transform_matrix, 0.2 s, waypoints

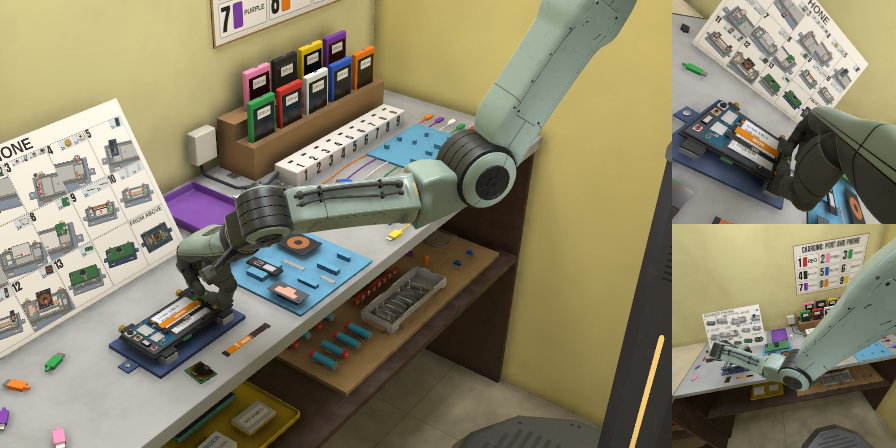R 520 448 43, 8 -9 -99, 98 -15 9, 1, tips 22 41 129, 24 72 131, 8 52 88, -13 48 79. Camera -282 1248 874, 48 -70 -52, -82 -57 1
matrix: 0.159 0.984 0.077 0.520 0.984 -0.152 -0.089 0.448 -0.076 0.090 -0.993 0.043; gripper: 0.001; thumb: 0.022 0.041 0.129; index: 0.024 0.072 0.131; middle: 0.008 0.052 0.088; ring: -0.013 0.048 0.079

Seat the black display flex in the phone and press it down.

matrix: 0.168 0.982 0.089 0.528 0.985 -0.164 -0.060 0.464 -0.044 0.097 -0.994 0.043; gripper: 0.002; thumb: 0.022 0.041 0.128; index: 0.024 0.072 0.130; middle: 0.008 0.052 0.089; ring: -0.013 0.049 0.080
